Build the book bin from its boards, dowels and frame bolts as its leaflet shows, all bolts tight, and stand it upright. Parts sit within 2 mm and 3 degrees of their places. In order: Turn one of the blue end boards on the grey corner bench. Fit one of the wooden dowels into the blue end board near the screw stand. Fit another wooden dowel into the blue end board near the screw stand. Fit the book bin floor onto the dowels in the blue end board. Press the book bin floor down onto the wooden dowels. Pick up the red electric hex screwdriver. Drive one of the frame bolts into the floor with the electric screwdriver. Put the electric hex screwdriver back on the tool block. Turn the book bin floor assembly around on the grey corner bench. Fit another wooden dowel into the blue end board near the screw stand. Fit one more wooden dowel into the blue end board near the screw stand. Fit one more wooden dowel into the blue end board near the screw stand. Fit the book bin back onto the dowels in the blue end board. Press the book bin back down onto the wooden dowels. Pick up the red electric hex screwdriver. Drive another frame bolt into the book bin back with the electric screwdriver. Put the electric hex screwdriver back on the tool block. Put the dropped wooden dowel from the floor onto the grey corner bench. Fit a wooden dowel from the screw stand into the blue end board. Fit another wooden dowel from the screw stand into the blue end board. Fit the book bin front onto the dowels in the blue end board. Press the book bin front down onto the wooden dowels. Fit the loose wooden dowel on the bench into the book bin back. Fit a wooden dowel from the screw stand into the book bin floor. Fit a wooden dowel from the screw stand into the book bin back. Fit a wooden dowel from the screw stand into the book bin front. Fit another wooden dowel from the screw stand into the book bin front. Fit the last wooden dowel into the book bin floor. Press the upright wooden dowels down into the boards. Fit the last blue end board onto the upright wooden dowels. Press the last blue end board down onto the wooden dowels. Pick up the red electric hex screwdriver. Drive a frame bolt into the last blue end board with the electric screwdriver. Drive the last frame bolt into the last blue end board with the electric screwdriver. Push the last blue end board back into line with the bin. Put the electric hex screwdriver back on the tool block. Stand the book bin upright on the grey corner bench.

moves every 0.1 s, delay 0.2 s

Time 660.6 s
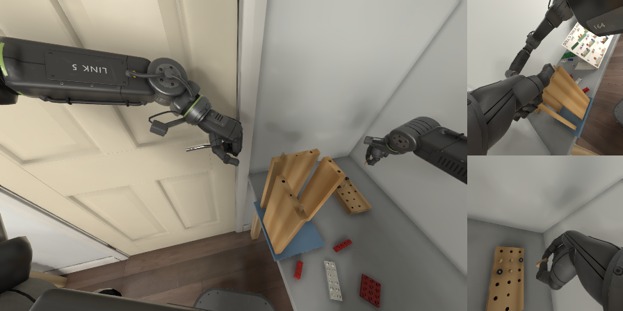C547 R620613350501599488540511591000t514529590i516545592m505537554r492536548l482534544e625558259 L500574317519598494406520528000t561428558i517465553m504466553r492469549l482469546e406519295

R465463487502478506500
R463463488502478506500
R461463488502478507500
R458463489503478507500
R456464489503478507500
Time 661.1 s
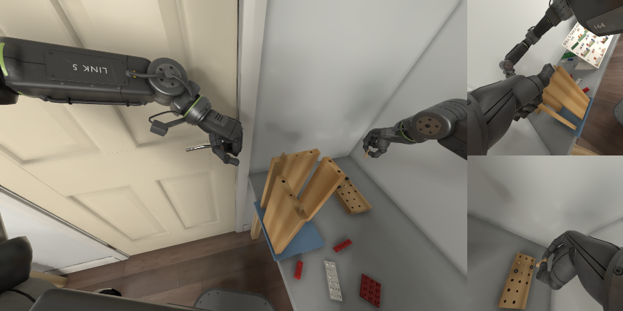C547 R608599345498599489511511599000t514529590i516545592m505537554r492536548l482534544e627553253 L500574317519598494406520528000t561428558i517465553m504466553r492469549l482469546e407519295

R454464488503479507500
R452465487503479507500t501503499m500500501r500500501l500500501
R450466486502479507500
R449467486502478506500
R447469485501478506500
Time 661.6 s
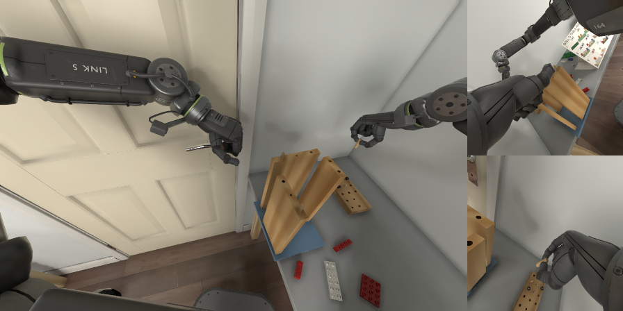C547 R588582340491599492475505597000t514529590i516545592m505537554r492536548l482534544e627551253 L500574317519598494406520528000t561428558i517465553m504466553r492469549l482469546e407519295

R446472483501478505500e493492517
R446476481501477504500e492491518
R447479480501477503500
R448486478500477502500
R450492477499478501500
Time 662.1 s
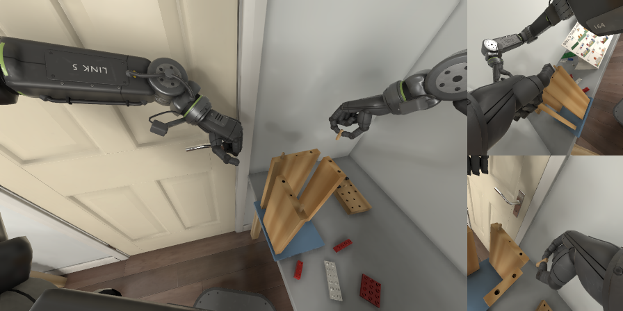C547 R566569333486599491445500584000t514529590i516545592m505537555r492536549l482534544e625548259 L500574317519598494406520528000t561428558i517465553m504466553r492469549l482469546e407519295

R453499476500478500500
R457505476500478499500
R462511475501477498500
R466516475502478498500
R471520475504478498500e493506512
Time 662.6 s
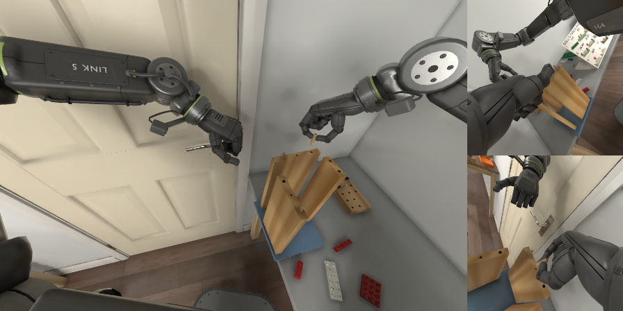C547 R545566324490599487421500561000t514529590i516545592m505537555r492536549l482534544e620546268 L500574317519598494406520528000t561428558i517465553m504466553r492469549l482469546e407519295

R475522476505479498500e495507509
R481522478506481498500e497508506
R486520481505484498500e497508505
R491515485505488499500
R494511489503491500500
